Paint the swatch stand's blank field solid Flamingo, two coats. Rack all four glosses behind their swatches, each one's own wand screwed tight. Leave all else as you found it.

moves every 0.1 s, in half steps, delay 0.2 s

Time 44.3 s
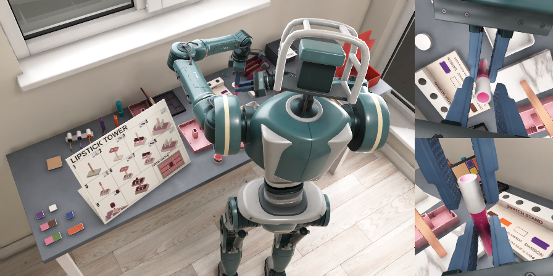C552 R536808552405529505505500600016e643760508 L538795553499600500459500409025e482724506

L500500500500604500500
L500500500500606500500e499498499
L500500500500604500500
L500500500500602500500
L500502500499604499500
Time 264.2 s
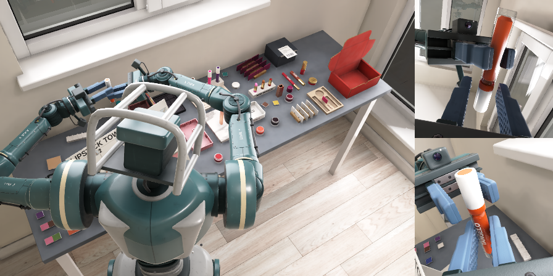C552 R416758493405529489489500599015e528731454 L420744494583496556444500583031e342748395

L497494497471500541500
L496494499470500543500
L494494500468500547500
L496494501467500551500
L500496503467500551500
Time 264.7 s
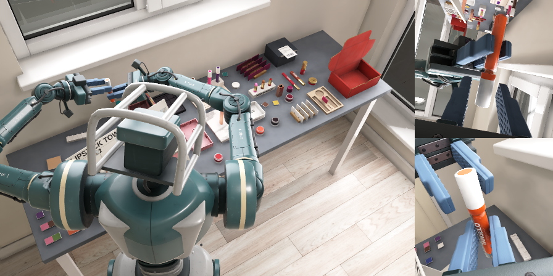C552 R416758493405529489489500599015e528731454 L419743493576541550445500583031e341731400

L500496503465500550500
L501498501465500550500
L500498500467500551500
L500500500468502550500
L503502500468502547500
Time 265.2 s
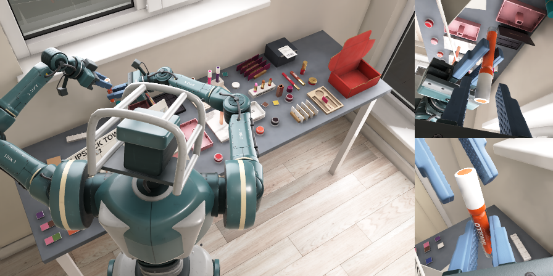C552 R416758493405529489489500599015e528731454 L419742494542586528444500583031e351721420

L501502499471500544500e564450557
L500502500472500540500
L499502499475500537500
L500504500479494530500
L500502500486458517500
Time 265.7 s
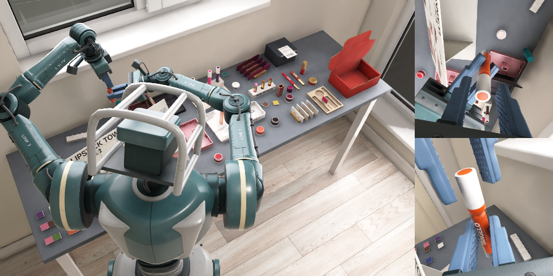C552 R416758493405529489489500599015e528731454 L419743493509599505444501583031e368710435

L500500500494418506500
L499500499499398501500
L499500499499394501500
L500500500499394501500
L501500501499394501500
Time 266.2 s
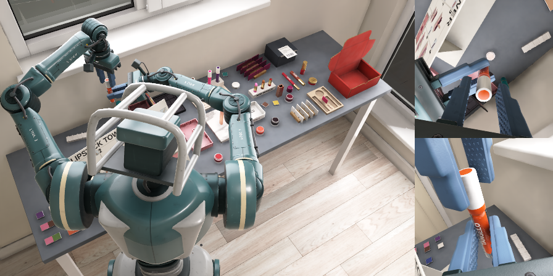C552 R416758493405529489489500599015e528731454 L419743493501600499404501529031e372707437

L500500500499394501500
L500500500499394501500
L500500500500394503500
L500500500500396503500e500484494
L501500499499394501500
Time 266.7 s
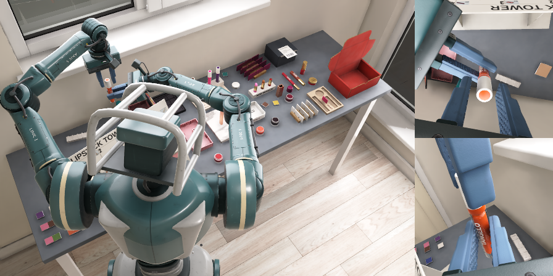C552 R416758493405529489489500599015e528731454 L419743494501600500429500429031e372706437

L501500499500394500500
L500500500500394500500
L499500501499392501500
L500500500499394501500
L500500500499402501500
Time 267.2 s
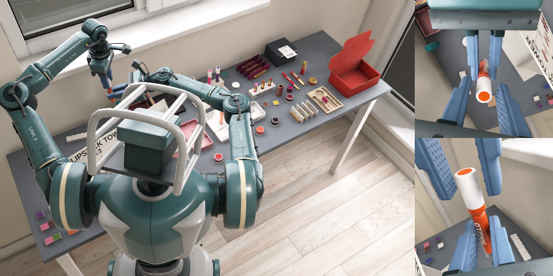C552 R416758493405529489489500599015e528731454 L419743493501600500510500401031e372703436

L500500500500438500500
hold
hold
hold
L499500499500500500469
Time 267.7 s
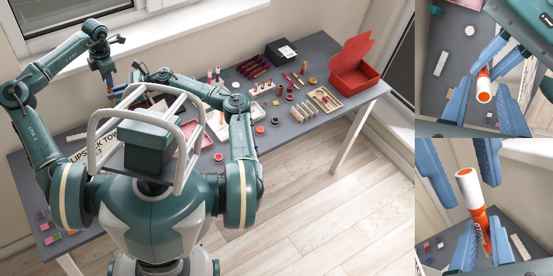C552 R416758493405529489489500599015e528731454 L419743494501600500554500416031e372702436

L497500497
L497500497
hold
hold
L500500500499508501500
L500500500500544500500
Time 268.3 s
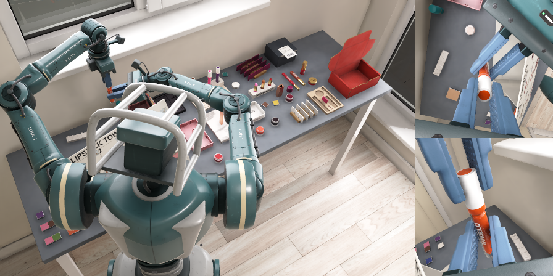C552 R416758493405529489489500599015e528731454 L419743493501600500554500416015e372702435

L500502500500582500500
L500502500500600500500
L501502499501604499500
L501502499500606497500
L500502497499606499500e500506503
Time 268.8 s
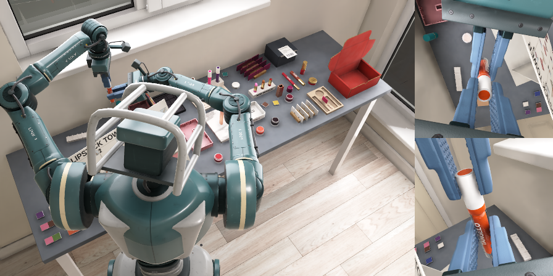C552 R416758493405529489489500599015e528731454 L419743493501600500488500401015e372704436

L500502500500606500500
L501502499501606499500
L500502497500604497500
L500502497499604499500
L500502497499606499500
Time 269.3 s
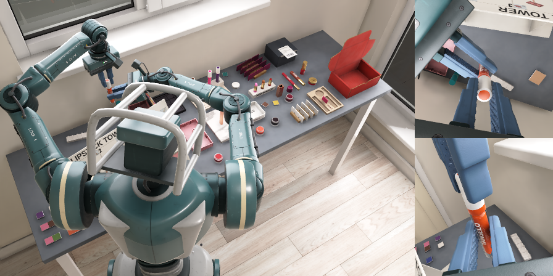C552 R416758493405530489488500599015e528730454 L419743493501600501411501455015e372706437

L501502499499606499500e500502500
L500502497499606499500
L499500499499608499500
L499502499499606499500
L499502499500606500500
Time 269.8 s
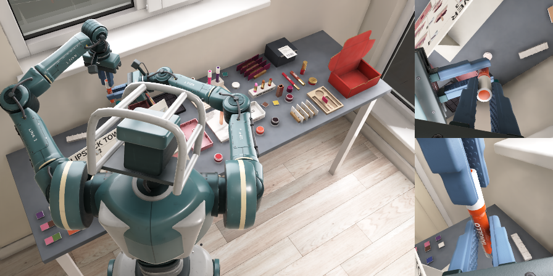C552 R416758493405530489488501599015e527730454 L419743493501600500413501549015e372708437

L500502497500606500500
L499502499499606499500
L499502499499606499500
L499502499499604499500e500490497
L499502499500606500500
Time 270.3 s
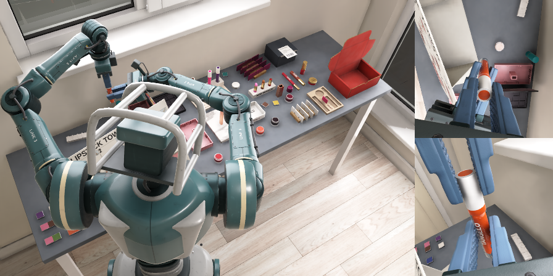C552 R416758493405530489489501599015e527730454 L419743493501600500491500600015e372710438

L499500499500606500500e500492497
L499502499499604499500
L497502500499604499500
L499500499500606500500
L499500499500606500500
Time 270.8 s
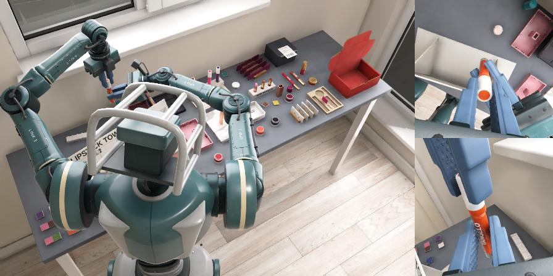C552 R416758493405530489489501599015e527730454 L419743493501600500578499563015e372709437

L499500499500606500500
L500500500500606500500
L500500500500606500500
L500500500499598499500
L500500500499564499500e501494499
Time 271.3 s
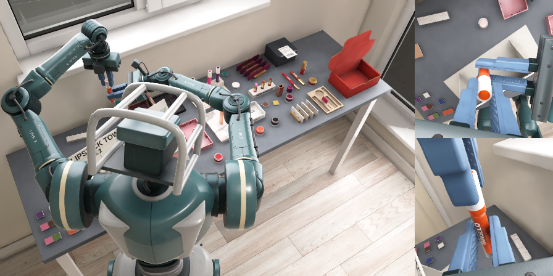C552 R416758493405529489489501599015e528730454 L419743493501600501596499471015e372711438

hold
hold
hold
L499500499499500501510
hold
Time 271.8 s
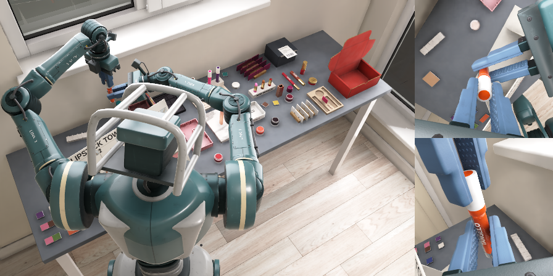C552 R416758493405529489489501599015e528731454 L419743493501600500584499445015e372710438

hold
hold
L500498500500492500500
L500498500500458500500
L500496500499422501500
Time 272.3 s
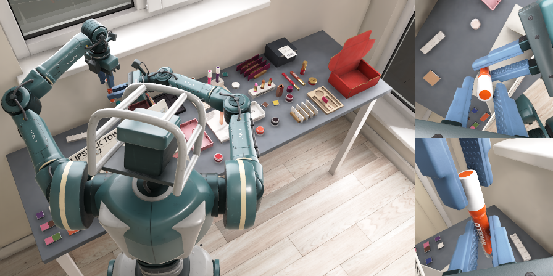C552 R416758493405529489489500599015e528731454 L419743493501600500585499447025e372710438

L500496500499404501500e500478494
L501496499499400501500
L500496500499398501500
L500498500499398501500
L500498500499400501500
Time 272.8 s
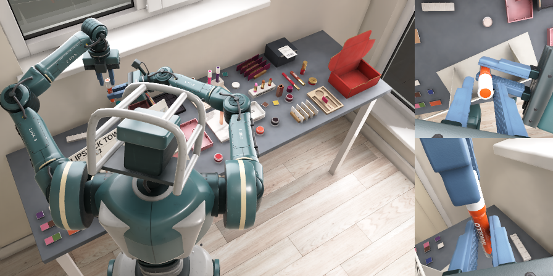C552 R416758493405529489489500599015e528731454 L419742493501600499593500536025e372707437

L500500500499400501500e500490497
L500500500499398501500
L500500500499398501500
L500500500499398501500
L500500500500400503500e500486494
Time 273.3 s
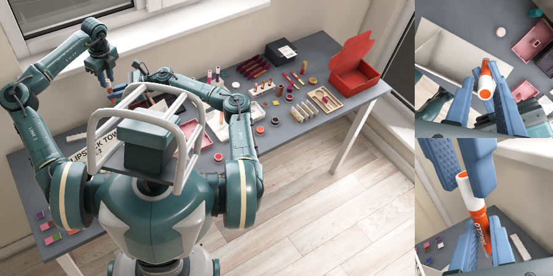C552 R416758493405529489489500599015e528730454 L419742493501600498535501594025e372705437

L500500500500398503500
L500498500499400501500
L500500500499400501500
L500500500499406501500
L500500500499440501500
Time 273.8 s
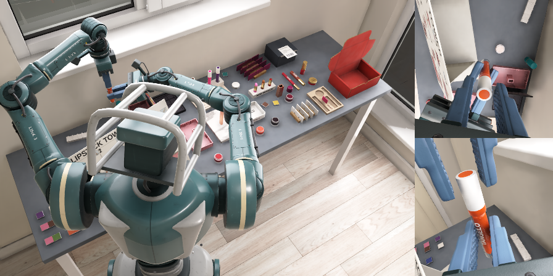C552 R416758493405529489489500599015e528731454 L419742493501600499445502584025e372702436

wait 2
L500500500500500500500
hold
L500500500500500500474
L501502501
L503502503
